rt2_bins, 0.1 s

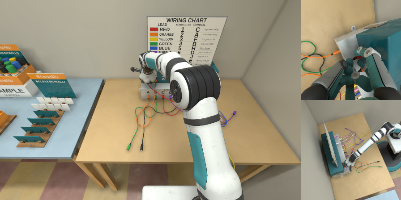R 760 201 977, 39 -1 -92, 27 -95 12, 27, tips 0 25 106, 25 -9 148, 15 23 148, 4 -11 124, 23 9 79. Base. Head 0 45. Camera 24 188 1557, 71 0 -71, 0 -100 0

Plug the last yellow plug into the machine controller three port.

0 125 128 132 128 129 129 199 128 128 128 128 128 128 128 128 128 128 128 128 128 128 128 128 128 128 128 128
